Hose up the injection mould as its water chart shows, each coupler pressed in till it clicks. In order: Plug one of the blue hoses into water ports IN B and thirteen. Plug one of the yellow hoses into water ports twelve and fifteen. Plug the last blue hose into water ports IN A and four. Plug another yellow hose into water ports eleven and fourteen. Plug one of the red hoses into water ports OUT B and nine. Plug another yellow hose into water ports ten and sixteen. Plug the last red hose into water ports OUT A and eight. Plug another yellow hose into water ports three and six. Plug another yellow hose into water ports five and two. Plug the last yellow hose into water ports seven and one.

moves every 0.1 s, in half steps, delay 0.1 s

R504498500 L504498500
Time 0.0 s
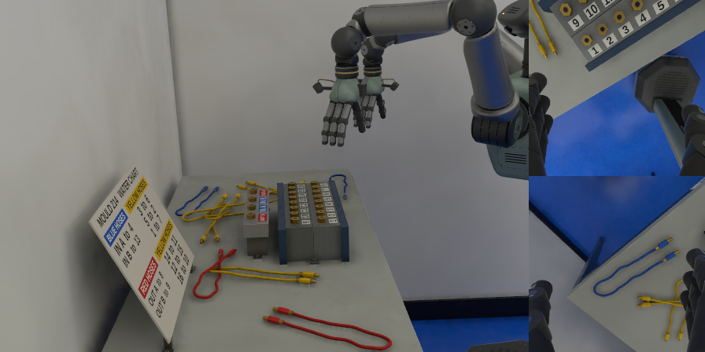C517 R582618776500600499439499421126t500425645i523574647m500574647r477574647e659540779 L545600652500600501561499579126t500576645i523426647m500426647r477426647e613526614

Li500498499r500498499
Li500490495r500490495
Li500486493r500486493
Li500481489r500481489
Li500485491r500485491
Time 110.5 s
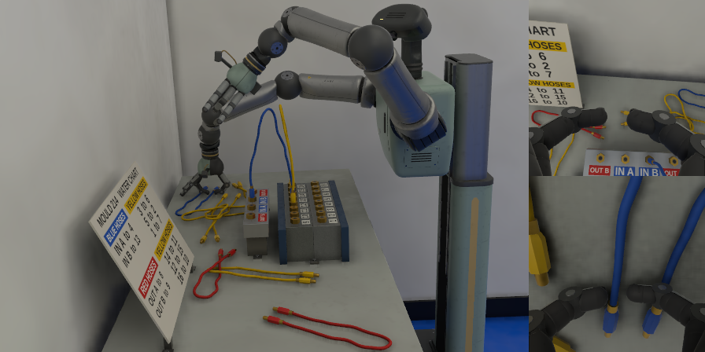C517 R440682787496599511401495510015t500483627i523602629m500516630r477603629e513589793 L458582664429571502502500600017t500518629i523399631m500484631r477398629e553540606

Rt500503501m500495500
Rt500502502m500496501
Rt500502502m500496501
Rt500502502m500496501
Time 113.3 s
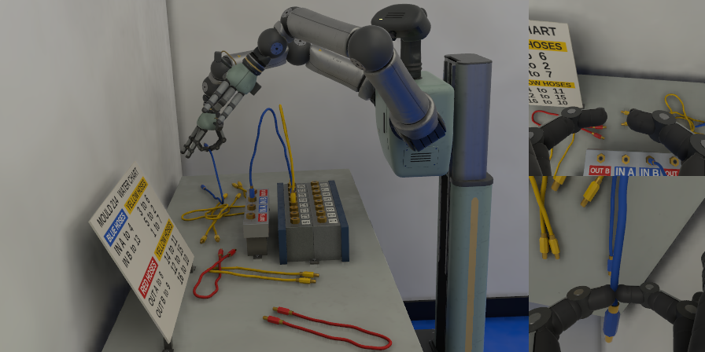C517 R439640788483598505416488448000t500489628i523586642m500506630r477585642e523561802 L458582664430571501502500600017t500518629i523399631m500484631r477398629e554540605

R504424504506454506500t500517488m500473478r500503498
R504428500506454506500i500496502
R502426502508454508500i500496502
R502428502508454506500i500496502
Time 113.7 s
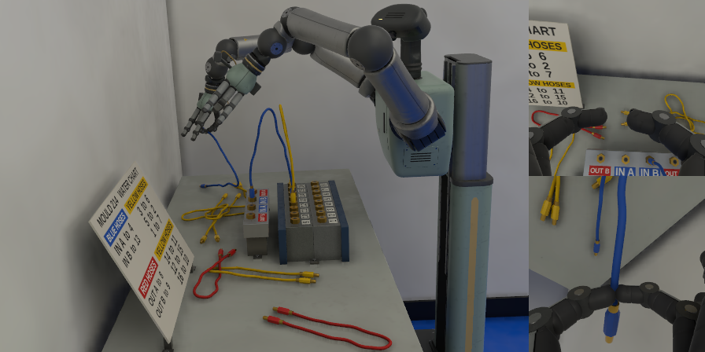C517 R439624788476597502439487422000t500490628i523583643m500506630r477587642e529552804 L458582664430571501502500600017t500518629i523399631m500484631r477398629e554540605

R504430502510454506500i500496502
R504434502512454508500
R502434502514452507500i500498501
R502436502514452505500
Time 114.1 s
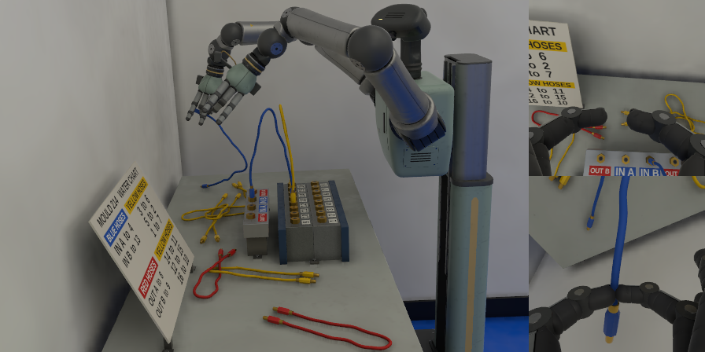C517 R439609788471596501471492405000t500490628i523579645m500506630r477587642e535545803 L458582664430571501502500600017t500518629i523399631m500484631r477398629e554540605

R502436500516452505500i500499500e507484484
R504436500518452505500e507486484 L502498500
R504438500518452505500i500499500e511480480
R504438500518452505500e513478475
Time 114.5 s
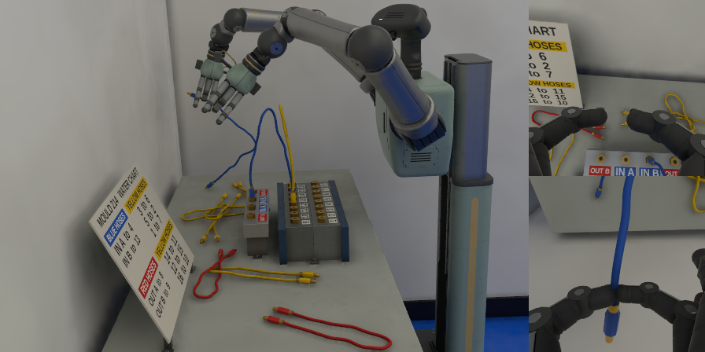C517 R439596788466594501508504400000t500490628i523578645m500506630r477587642e538540801 L458582664430571501502500600017t500518629i523399631m500484631r477398629e554540605

R504440500518452505500e507486478
R502438500520452505500
R502438500520454505500
R504436500520452507500e507486474
